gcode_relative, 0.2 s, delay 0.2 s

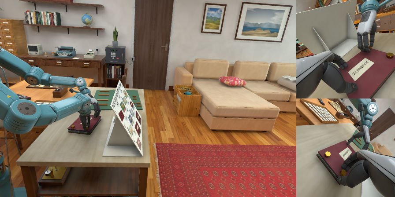R 491 -148 843, 0 -2 -100, 44 90 -1, 26, tips 16 27 124, 24 67 125, 7 67 125. L 552 -7 842, -21 -27 -94, -66 75 -6, 59, tips 17 -9 124, 21 -83 125, 5 -84 125. Base. Camera 293 -1109 1388, 49 79 -36, 86 -51 6

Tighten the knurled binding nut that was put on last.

T1 G91 G1 X-0.1 Y0.4 Z0.0 A0.3 B0.3 C21.9 S25.7
T2 G91 G1 X0.0 Y0.0 Z0.0 A0.0 B0.0 C0.0 S58.6
